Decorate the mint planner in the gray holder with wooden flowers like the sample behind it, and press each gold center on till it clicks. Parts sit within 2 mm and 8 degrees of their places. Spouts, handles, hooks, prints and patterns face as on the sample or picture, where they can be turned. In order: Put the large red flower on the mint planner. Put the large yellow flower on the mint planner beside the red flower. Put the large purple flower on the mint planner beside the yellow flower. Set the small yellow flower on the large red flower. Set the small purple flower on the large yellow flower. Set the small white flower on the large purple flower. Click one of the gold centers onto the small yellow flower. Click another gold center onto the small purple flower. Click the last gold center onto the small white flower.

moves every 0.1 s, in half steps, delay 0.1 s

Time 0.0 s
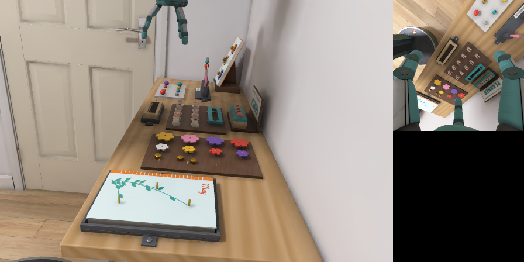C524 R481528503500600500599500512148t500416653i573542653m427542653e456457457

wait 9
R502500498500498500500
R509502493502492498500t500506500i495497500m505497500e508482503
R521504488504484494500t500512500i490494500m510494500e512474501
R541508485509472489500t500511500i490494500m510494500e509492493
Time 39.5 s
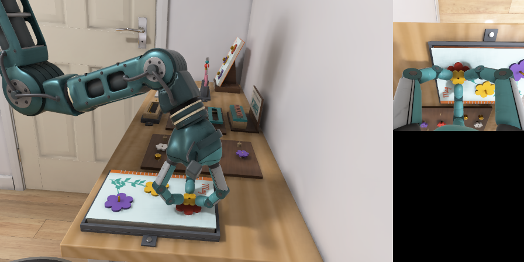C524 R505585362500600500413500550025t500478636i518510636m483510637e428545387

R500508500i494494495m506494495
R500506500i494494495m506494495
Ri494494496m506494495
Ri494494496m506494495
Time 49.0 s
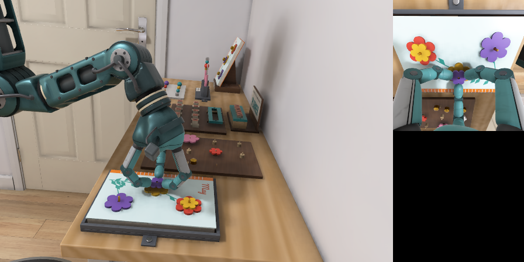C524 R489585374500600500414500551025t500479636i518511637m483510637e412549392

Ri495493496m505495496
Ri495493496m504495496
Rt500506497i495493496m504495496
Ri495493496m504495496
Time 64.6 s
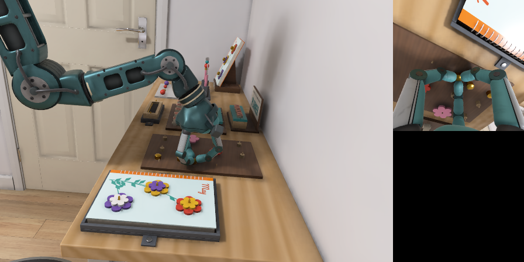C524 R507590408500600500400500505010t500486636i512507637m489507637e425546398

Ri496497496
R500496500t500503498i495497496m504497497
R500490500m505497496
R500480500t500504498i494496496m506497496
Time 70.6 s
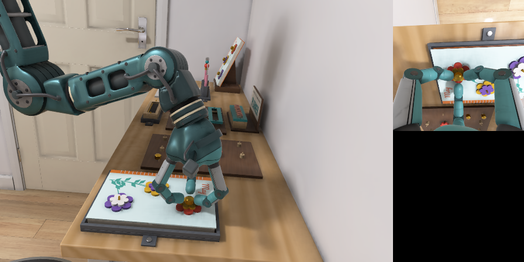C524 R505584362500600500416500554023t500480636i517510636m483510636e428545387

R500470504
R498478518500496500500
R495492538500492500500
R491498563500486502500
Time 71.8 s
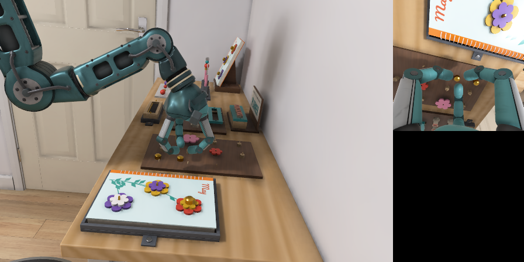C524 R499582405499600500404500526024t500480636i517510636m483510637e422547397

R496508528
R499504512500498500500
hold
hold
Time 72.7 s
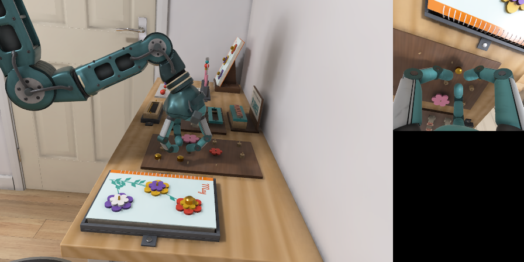C524 R498585411499600500402499522024t500480636i517510636m483510637e421547399

R500528500
R500522500
R500516500
R500508500
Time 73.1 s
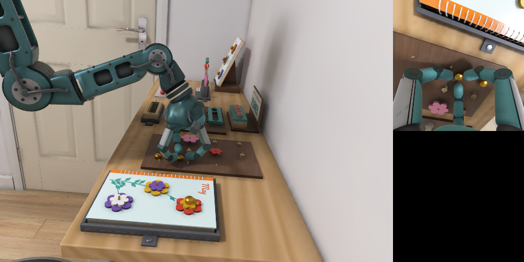C524 R499590411499600500402500522024t500480636i517510636m483510637e420547398

hold
hold
R500500500t500503500i498499500m503499500
Rt500505500i496498500m504497500
Rt500505500
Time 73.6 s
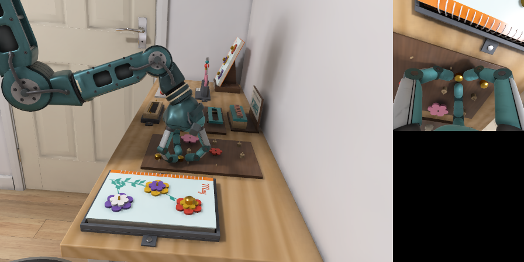C524 R498591411500600500402500522023t500480636i517510636m483510637e419547398

Rt500504500i496498500m505497500
Rt500504500i496498500m505497500
Rt500504500i496498500
Rt500500499i499499499m502499498
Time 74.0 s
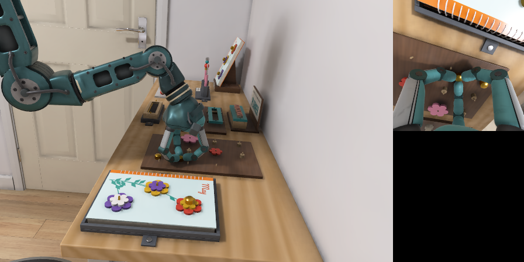C524 R498591411500600500402500522011t500486637i513507637m488507637e419547398

Rt500502498i496498497m504498496
Rt500502497i496497496
R500498500
R500490500
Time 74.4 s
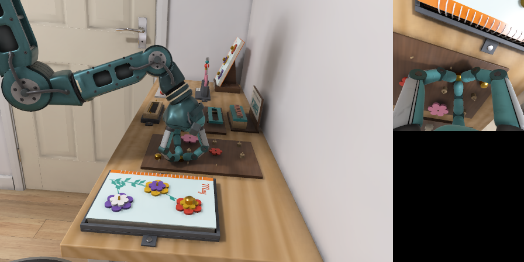C524 R498590411500600500402500522010t500486636i512507636m489506636e419547398

R500480500
R500474498
R495474484500506500500
R491478463500510500500
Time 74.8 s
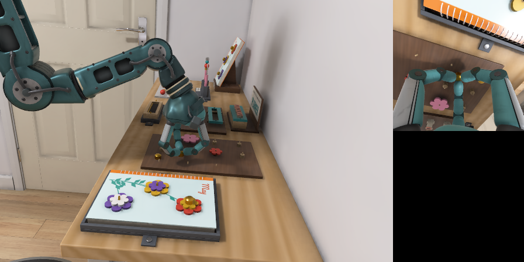C524 R498586410500600500403500523010t500486636i512507636m489506636e420547399

R483476438500516500500
R479472420500522500500
R476476408500526500500
R472484401500528500500t500503498i496497497m504497497
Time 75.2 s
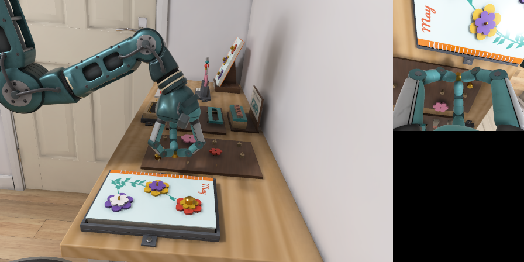C524 R495581396500600500407500536010t500486636i512507636m489506636e418548396

R476492410498524500500t500504498i495497497
R480498426498520502500i494496496m506496496
R486500449498514502500i495496496m506496496
R493500469500508500500t500504497i495496496m506496496
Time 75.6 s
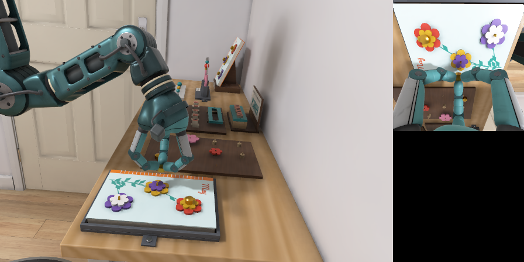C524 R489579377500600500414500552010t500486636i512507636m489506636e415548393

R497500484500504500500i495496496
R499500494498502500500
hold
R500500500
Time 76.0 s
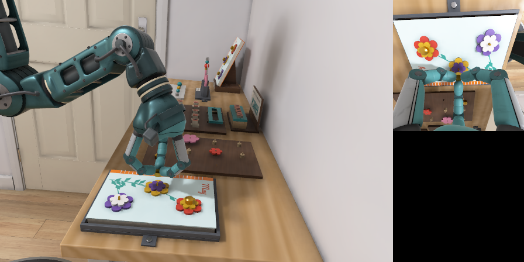C524 R489579374500600500416500554010t500486636i512507636m489506636e414548392

hold
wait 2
R500504500t500508495i490493492m510493492
R500510498t500513491i484490486m516490485
R498514498t500513490i483489485m517489484
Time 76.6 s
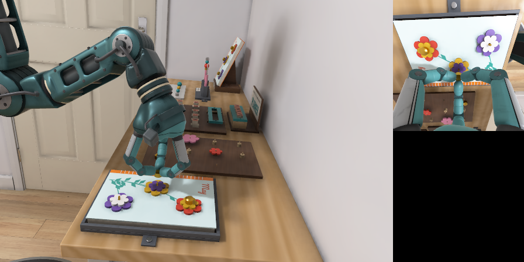C524 R489580374500600500416500554010t500486636i512507636m489506636e414548392

R498514500i483489485m517489484
R500512500t500514489i482489484m518489483
R500510500i482488483m518489483
R500510500
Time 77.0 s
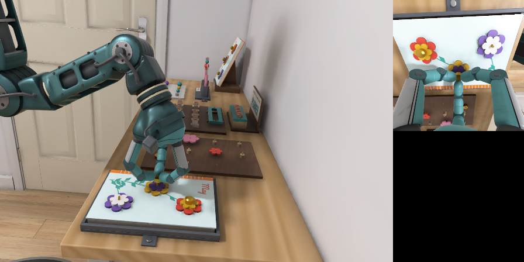C524 R489583374500600500416500554010t500486636i512507636m489506636e413549392

R500512500
hold
hold
hold
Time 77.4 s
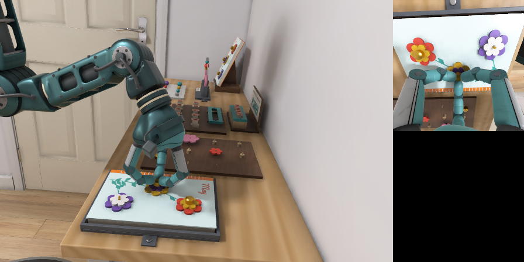C524 R489584374500600500416500554010t500486636i512507636m489506636e412549392

R500506500
R500514500
R498520500i482488483m518488483
R498526500i482488483m518488483
R498526500
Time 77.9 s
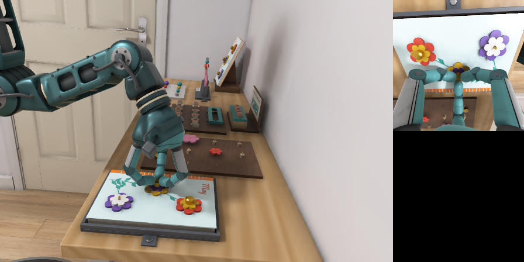C524 R489585374501600499416501554010t500486635i512507635m489506636e412549392

R498526500
R500524500
hold
R500522500
R500516500
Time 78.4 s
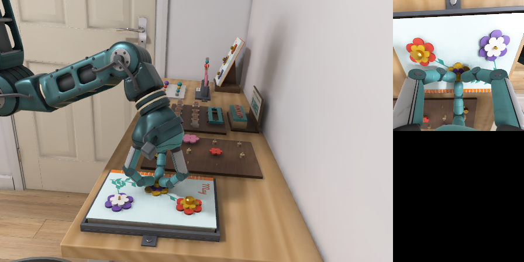C524 R489585374502600499416502554011t500486635i512507635m489506635e412549392

R500508500
R500502500
R500496500
hold
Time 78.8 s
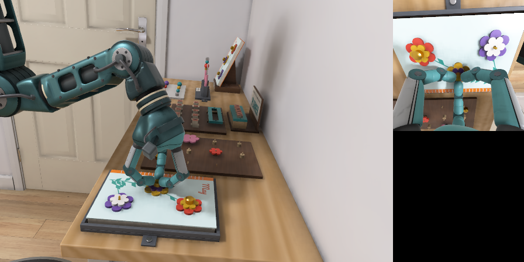C524 R489585374500600500416500554010t500486635i512507635m489506636e412549392

hold
Rt500511492i485491487m515491487
R500500500t500504497i494497496m506497496
Rt500499500i501500500m499500500
Rt500498500i501501500
Rt500497500i502501500m498501500
Rt500497500i503502500m497502500
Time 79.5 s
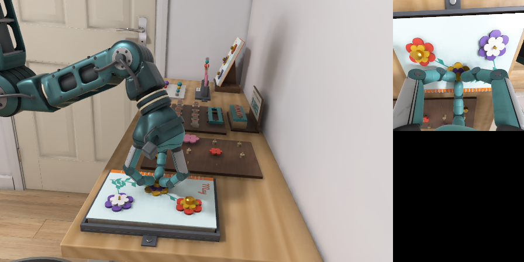C524 R489585374500600500416500554012t500485636i513507636m489506636e412549392

Rt500496500i504503500m494503500
R500498500t500497501
R500494500
R500488500t500499501i501501501m498501501
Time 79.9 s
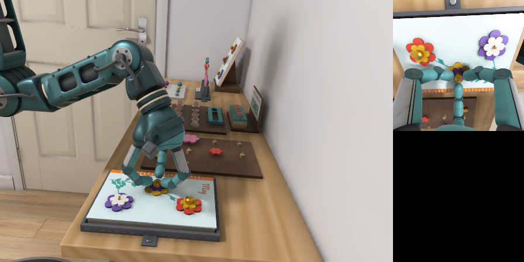C524 R489585374500600500416500554022t500481636i517510636m484509636e412549392

R500478500t500499500
R500470504
R496478518500496500500
R495492538500490500500
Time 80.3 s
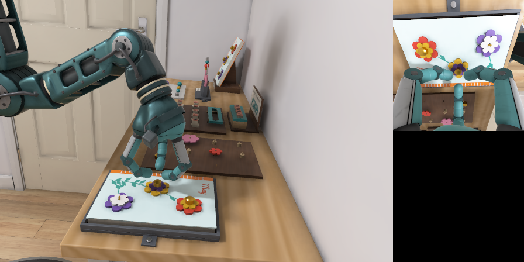C524 R489579375500600500416500554024t500480636i517510637m482510637e414548392

R493500564500482500500
R491500584502478500500
R490504597502474500500
R489508601500472500500
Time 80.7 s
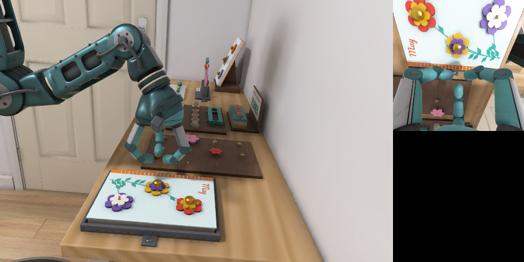C524 R487579390500600500409500541024t500480636i517510637m482510637e411549394

R490514592500476500500
R491518578502480500500
R494514552502486500500
R498508528502492500500
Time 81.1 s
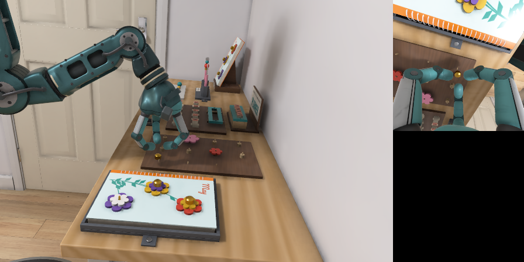C524 R485582407500600499404500526024t500480636i517510637m482510637e409549396

R499504512502496500500
R500502504
hold
hold
hold
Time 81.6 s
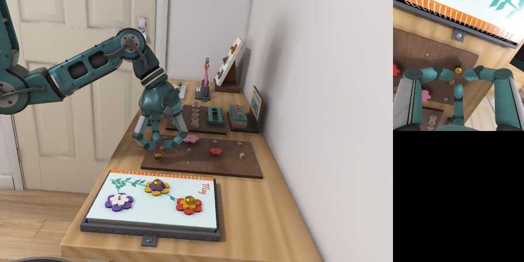C524 R484583411500600500403500522024t500480636i517510637m482510637e408549396

R500510500
R500522500
R500528502
R500528502
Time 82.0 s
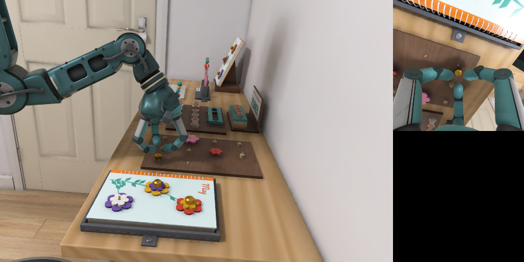C524 R485586411500600500403500522024t500480636i517510637m482510637e408549396

R500522500
R500516500
R500508500
hold
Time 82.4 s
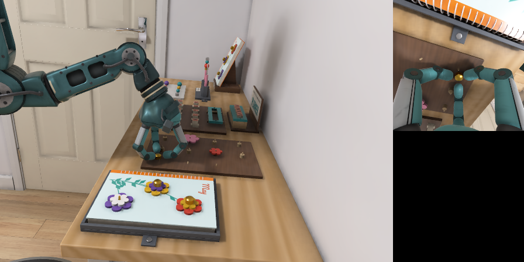C524 R485591411500600500403500522024t500480636i517510637m482510637e407549395

hold
Rt500503500i497498500m503498500
Rt500505500i495497500m505497500
Rt500505500
Rt500504500i495497500m505497500
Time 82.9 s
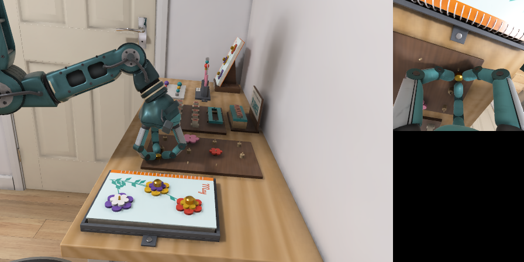C524 R485591411500600500403500522019t500482636i515509637m485509637e406549395

Rt500504500i495497500m505497500
Rt500504500i495497500m505497500
R500502500t500500499i498499498m502499498
Rt500502497i495497495m505497495
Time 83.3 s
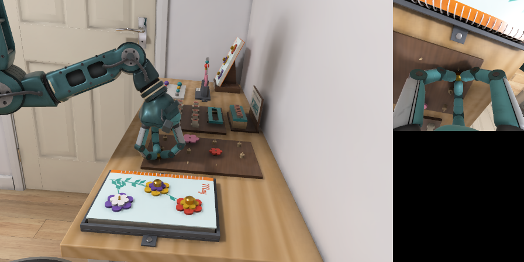C524 R485590411500600500403500522010t500486637i512507638m488507638e406549395

hold
R500498500m504498497
R498492500t500503498m504497497
R500482500
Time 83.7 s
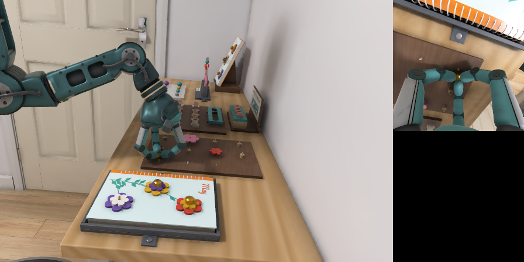C524 R484590411500600500403500522010t500485636i511506636m489506636e406549395

R500474496t500505498i494496496m506496496
R496472482500506500500
R491476461500512502500
R485476437500520502500
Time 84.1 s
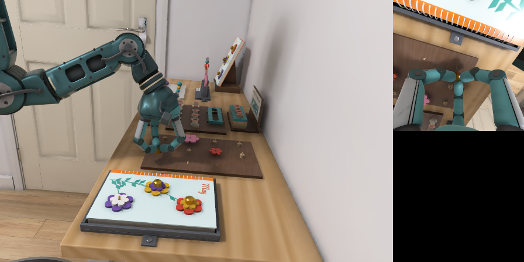C524 R484585408500600500403500525010t500486636i511506637m489506637e407549395

R481474416500526500500
R478476402498528500500
R477484396498530500500
R475492392500532500500
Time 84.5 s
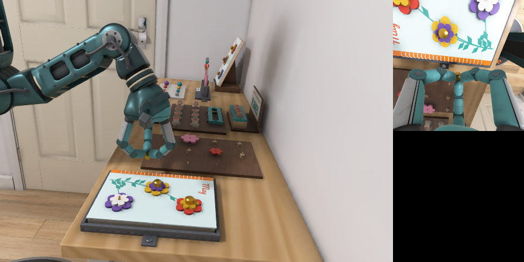C524 R480580389500600500410500543010t500486637i511506637m489506637e404549394

R477498394498532502500
R480500406498530502500
R482500422498524500500
R489500445498516500500
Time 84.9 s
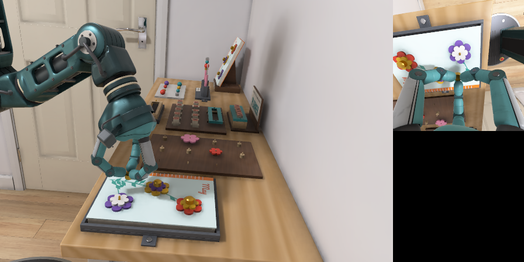C524 R475579368500600501422499563010t500486637i511506637m489506637e403549393

R493500465498510500500
R498500482
R499500494t500505496i494496495m506495495
hold
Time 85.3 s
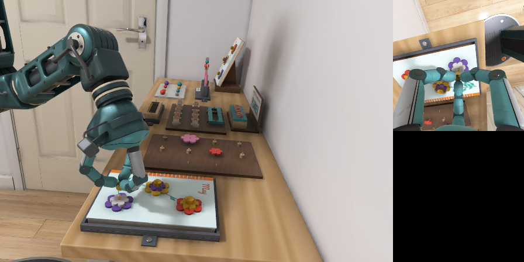C524 R473579361500600500426500568010t500486637i511506637m489506637e404549393

hold
R500500500500502500500
hold
hold
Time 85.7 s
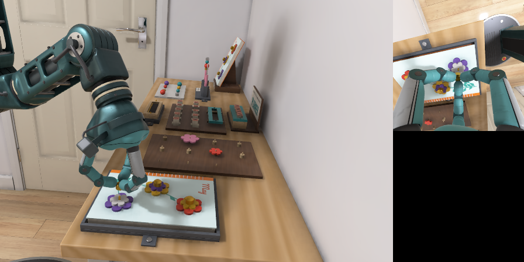C524 R473579361500600500427500568010t500486636i511506637m489507637e404549393

R500506500t500506496i492494494m508494493
R498510498t500511492i486491488m514490487
R498512498t500514489i482488483m519488482
R498512498t500515489i481488482m519488481
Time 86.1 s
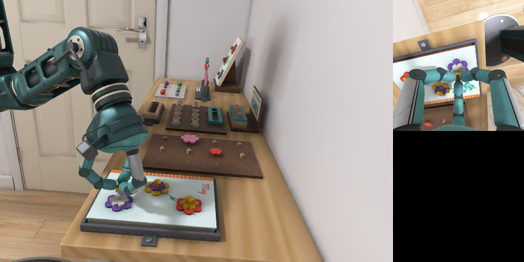C524 R473580361500600500427500568010t500486636i511506637m489507637e403549393

R498512500i481488482m519488481
R500512500i481488482m519487481
R500512500
R500510500
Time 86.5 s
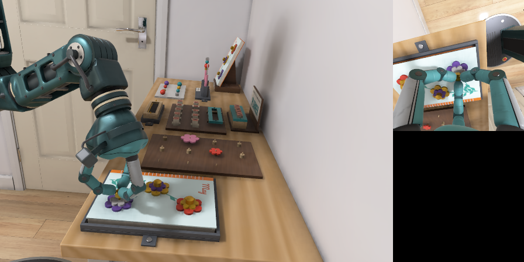C524 R473583360500600500427500568010t500486636i511506637m489507637e402549393

R500506500
hold
hold
hold
R500508502
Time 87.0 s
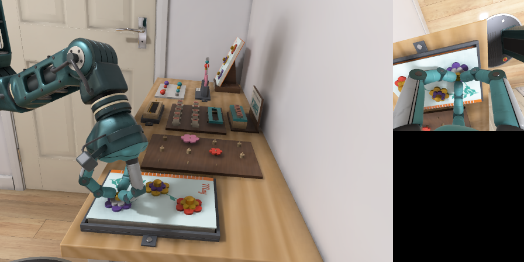C524 R473584360500600500427500568010t500486636i511506637m489507637e402549394

R500516502
R498520502
R498526500t500514489i481488482m519487482
R500526500
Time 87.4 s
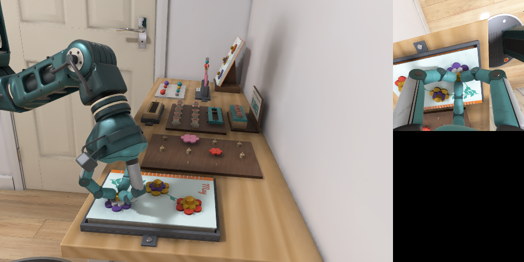C524 R473585360501600499427501568010t500487635i512507636m488507636e401549394

R498526502
hold
hold
R498526502
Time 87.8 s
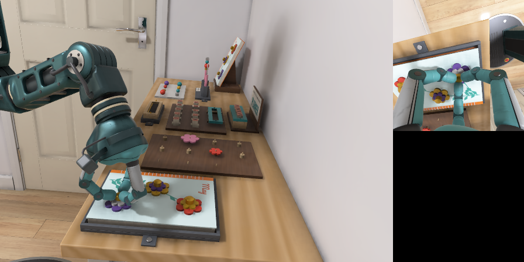C524 R473586360502600499427501568011t500487633i512507636m488507636e401549394

R498526502
R496524502
R498524502
hold
hold
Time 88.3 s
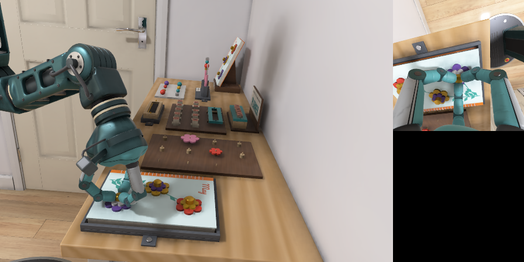C524 R473586360502600499427502568011t500487633i512507636m488507636e401549394

R498512502
R498502502
R498496502
R498490502
R498488502
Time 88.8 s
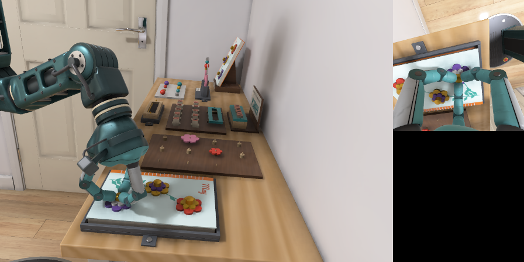C524 R473586360500600500427500568010t500487634i512507637m488507636e401549394

hold
hold
Ri479488481m520488481
Rt500510493i484491486m516491486
R500500500t500504498i494496496m506497496
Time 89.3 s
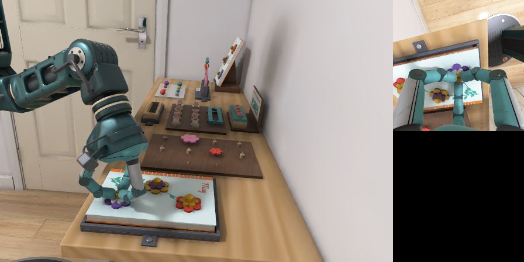C524 R473585361500600500427500568010t500487634i512507637m488507637e401549394

Rt500499500i501500500m499500500
R500500500t500499500
Rt500498499i502501500m498501500
Rt500497499i503502500m497502500
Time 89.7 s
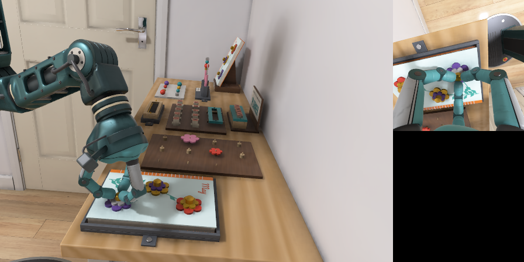C524 R473585361500600500427500568012t500485636i512507637m488507637e401549394

Rt500494500i506504500m494504500
Rt500488501i510506500m490506500
Rt500485502i513508500m487508500
R500496500t500488502i511506501m489506501
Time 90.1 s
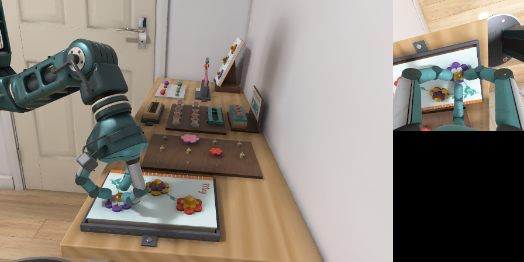C524 R473585361500600500427500568030t500476636i520511637m480511637e401549394

R500488500m493504501
R500476500t500498501
R500466500
R506458501
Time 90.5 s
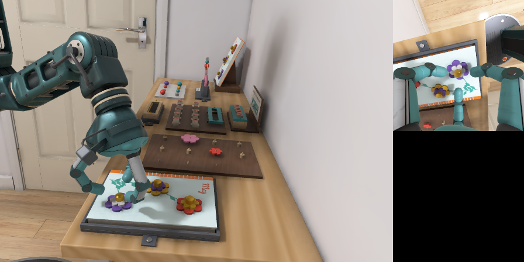C524 R473581361500600500427500568049t500467638i528516638m472516638e402549393

R512450501
R522446502
R528446502
R532450505
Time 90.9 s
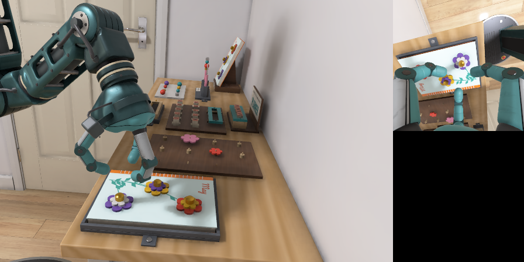C524 R475571361500600500427500568049t500467638i529516638m471516638e410549391

R534456505
R528466504
R522474502
R512484501
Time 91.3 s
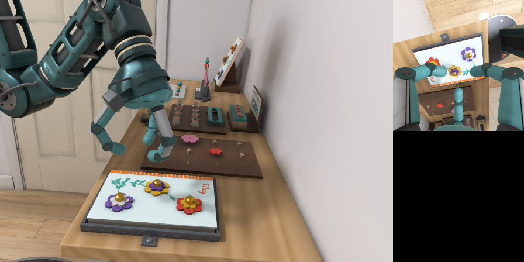C524 R483561362500600500427500568049t500467638i529516638m471516638e421547388

R506492501
hold
hold
hold
